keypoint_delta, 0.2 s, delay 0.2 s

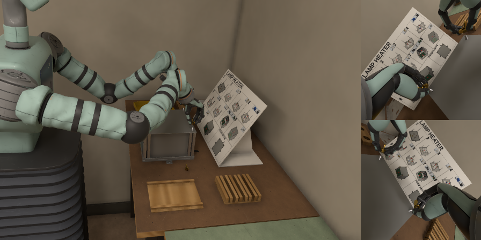R 91 542 1045, -2 100 -1, 89 3 46, 7, tips 12 29 104, 19 48 105, 5 49 104. L 58 542 1215, -3 100 0, -100 -3 2, 7, tips 12 -29 104, 20 -47 105, 5 -50 105. Base. Camera 708, 4 46 89, 100 -8 0

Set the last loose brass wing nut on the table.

R505500492505501502493500496t501509497i499494498m500497499 L501500509506500500492500500t500493498i499504499m500504498 B500500500
